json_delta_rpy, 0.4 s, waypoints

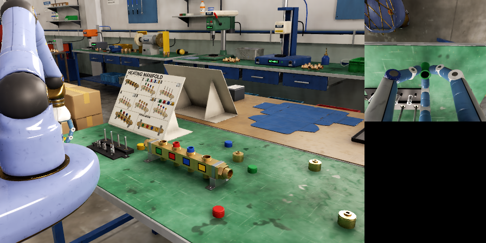R 332 441 53, 0 0 -100, 50 86 0, 18, tips 0 -17 146, 15 9 146, -15 9 146. Base. Camera -203 -758 506, 68 67 -30, 69 -72 -3

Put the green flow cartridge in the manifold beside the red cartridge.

{"arm": {"position": {"x": 39.9, "y": -68.1, "z": 24.0}, "rotation": {"roll": -0.5, "pitch": 0.2, "yaw": -0.5}, "grip": 0.02, "thumb": {"thumb_x": 0.0, "thumb_y": 7.6, "thumb_z": -3.1}, "index": {"index_x": -10.7, "index_y": -6.0, "index_z": -5.1}, "middle": {"middle_x": 10.0, "middle_y": -5.3, "middle_z": -5.3}}, "base": {"forward": -0.1, "left": 0.1, "turn_left": 0.0}}
